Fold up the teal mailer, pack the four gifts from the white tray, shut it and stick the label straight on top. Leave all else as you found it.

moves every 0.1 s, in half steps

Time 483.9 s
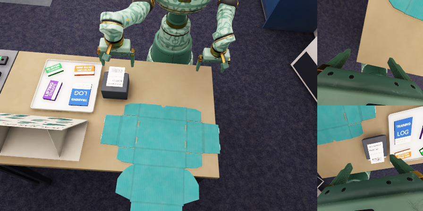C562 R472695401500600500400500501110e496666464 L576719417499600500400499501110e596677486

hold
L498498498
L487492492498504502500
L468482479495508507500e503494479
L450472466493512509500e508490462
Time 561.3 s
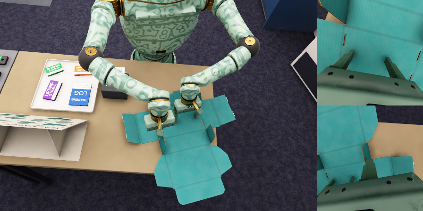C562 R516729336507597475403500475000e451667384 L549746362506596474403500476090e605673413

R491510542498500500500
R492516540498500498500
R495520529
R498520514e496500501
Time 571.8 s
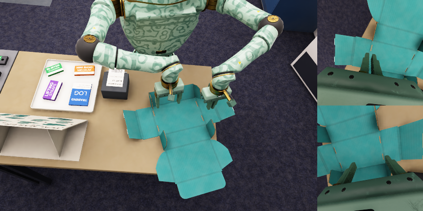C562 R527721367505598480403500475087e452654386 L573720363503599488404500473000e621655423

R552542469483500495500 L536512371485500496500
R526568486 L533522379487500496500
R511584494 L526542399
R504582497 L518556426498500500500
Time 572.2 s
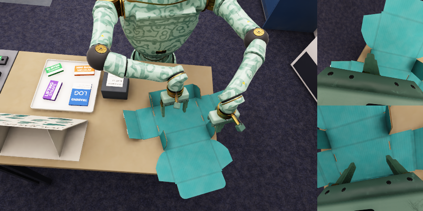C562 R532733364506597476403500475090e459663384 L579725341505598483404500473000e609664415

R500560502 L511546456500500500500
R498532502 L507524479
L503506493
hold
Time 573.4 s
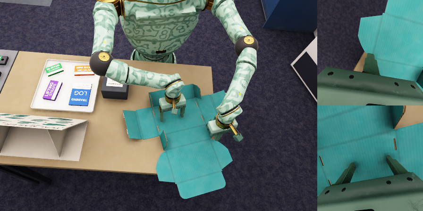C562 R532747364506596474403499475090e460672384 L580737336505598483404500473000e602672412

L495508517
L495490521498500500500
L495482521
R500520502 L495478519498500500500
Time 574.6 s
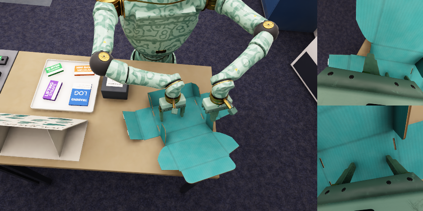C562 R532747364506597475403499474090e460672384 L575726354507596474404500474000e619660421

L486524549500500502500
L487532545502500502500
L488540536
L493544521
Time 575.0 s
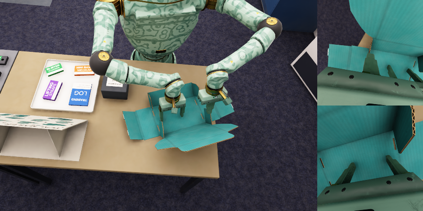C562 R532747364506596473403499474090e460672384 L572727364508596472404500473000e623658423

L497546507502500502500
L502544498
R502520498504500499500
hold
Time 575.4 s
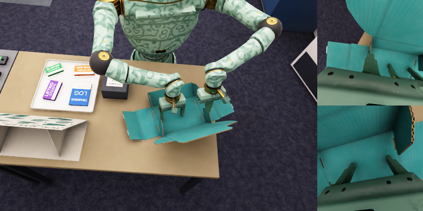C562 R532747364506596473403499474090e460672384 L571727365507596472404500473000e623659423

L505540491
R500520498 L505540493
L501542504504496499500
L498546514504492499500
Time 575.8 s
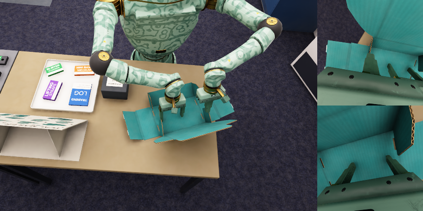C562 R532747364506596474403499474090e460672384 L571728366509595471404500471000e623659423

L494550525
R500520498 L495550529
L496550527
L497546521
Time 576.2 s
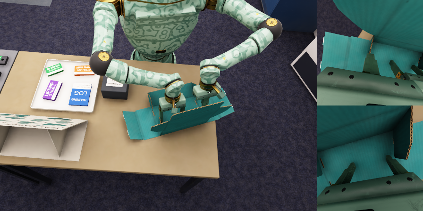C562 R532747364506596474403499474090e460672384 L569732372509595470405500470000e623659423

L500538512
L503530504
hold
hold
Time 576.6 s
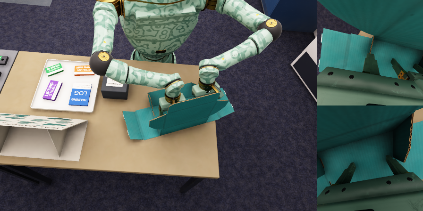C562 R532747364506596474403499474090e460672384 L568733373509595471405500470000e624660424

R500478500502498500480 L504526497
R498436502502494500500
R496408503502488500500 L506528499
R489414510503480504500
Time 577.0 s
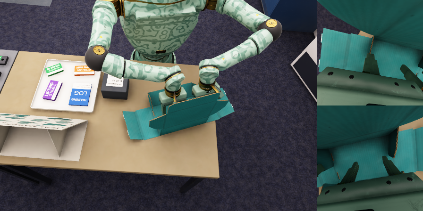C562 R531736365508596475405500469070e457665384 L568733373509595471405500470000e624660424

R477432518504452512500
R466450528505424517500
R458462531506412521500 L504528497
R455466534504408524500
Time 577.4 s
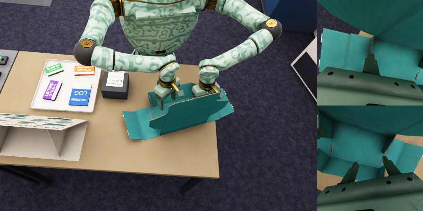C562 R523722372507598482436491424070e449659385 L568733373509595471405500470000e624660424

R453476534506406521500
R449488533509406519500
R444502531511406516500
R446512529512408514500
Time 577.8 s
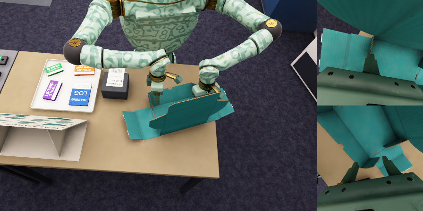C562 R512720380504600493501493400070e439661387 L568733373509595471405500470000e623660424

R451520524512418512500e465538508
R462528514510434511500
R481538495505462507500
R500542476
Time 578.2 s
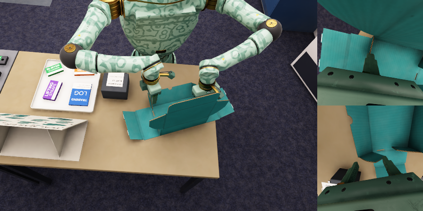C562 R506726381500600500540499408070e434668388 L568733373509595472405500470000e623660424

R511528466
R512510464
R512498462
R514500459
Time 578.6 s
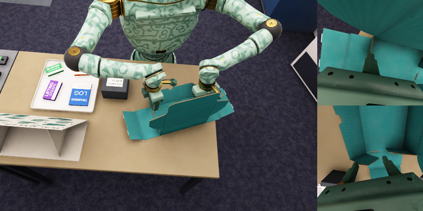C562 R508728374500600500539500408070e437671387 L568733373509595472405500470000e623660424

R513504457
R513510457500500500500
R512516460
R510520462
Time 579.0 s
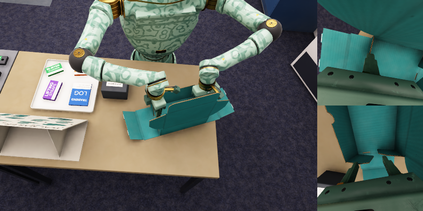C562 R510728367500600501539501408070e441672386 L568733373509595472405500470000e623660423

R509526470
R507530479
R504526489
hold
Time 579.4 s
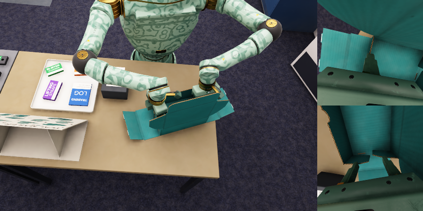C562 R512730362500600501539501408069e444673386 L568733373509595472405500470000e623660423

hold
hold
L504510497
L506490499507498503516
L511458502511498504500
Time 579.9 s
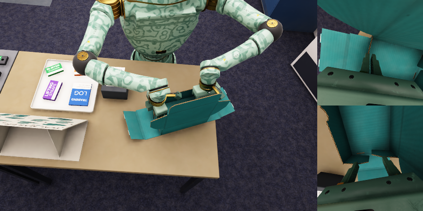C562 R512731361500600501539501408070e444673385 L569732374507597475405500470015e624660424

L526428510515500504500
L561434525517500505500
L597460537519498507500
L615474544521498507500
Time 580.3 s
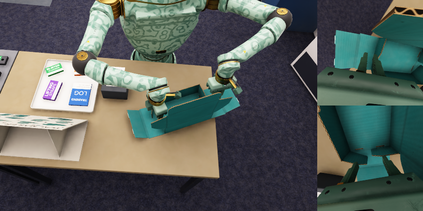C562 R512731362500600500539500408070e444674386 L584720380504599487405499470016e633654433

L615478546521500507500
L608494543519500505500
L602516540515500504500
L584556531509500505500
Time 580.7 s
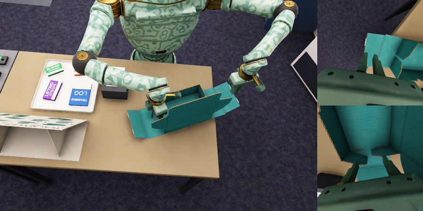C562 R512731362500600500539500408070e443674386 L603719388500600497405499470016e644656448

L564592520503500506500
L538606512501500506500
L521598507497500509500
L511566502
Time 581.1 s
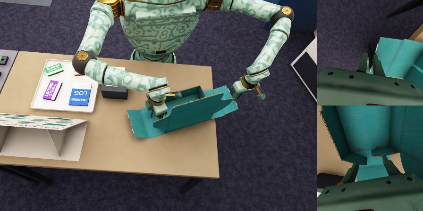C562 R512731362500600500539500408070e444674386 L613742391493600498405493470016e649667454

L502534500
L498512498
hold
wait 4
L498500498
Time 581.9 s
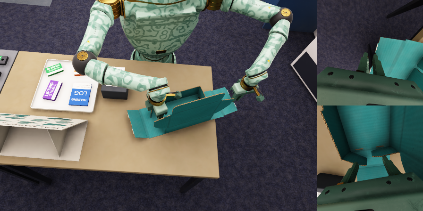C562 R512731362500600500539500408070e444674386 L613744391493600498405493470016e649669454

hold
hold
hold
R503514504 L509498505
R511514506 L516496510500498500500
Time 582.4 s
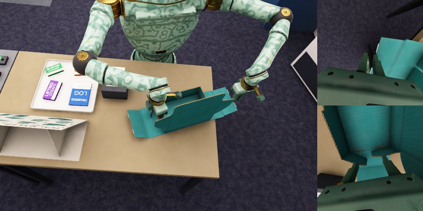C562 R513731362500600500539500408070e444674386 L614744391493600498405493470016e649669454

R515516508 L520502511
R518516509 L519508507
R513518508 L513506504
L504502501e500494500
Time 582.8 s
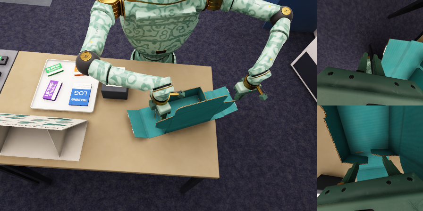C562 R516731362500600500540500408069e447673385 L617744393493600497405493469016e650670457

hold
hold
R503518508500502500508 L484506499500500502500
R506516509 L465510496499498506500
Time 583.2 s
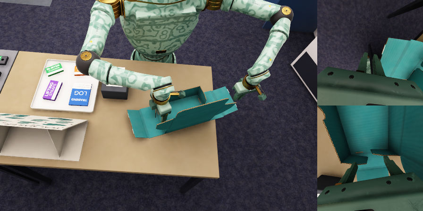C562 R516730363500600499539499408077e447673385 L615745393492600497405492469016e650669457

L462502492496498513500
R501520506502500500500 L468490491493500521500
R499520506 L468482493490500528500
L470478493489500532500
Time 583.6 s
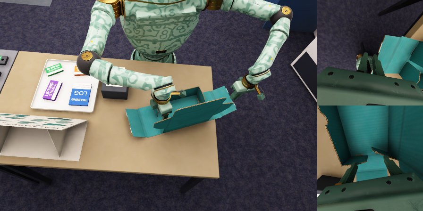C562 R517730363500600500540500408077e448673385 L609743391477597492408476469015e651670458

L462478488488500536500
L451480484487500543500
L446478482485502547500
L453472483484500549540
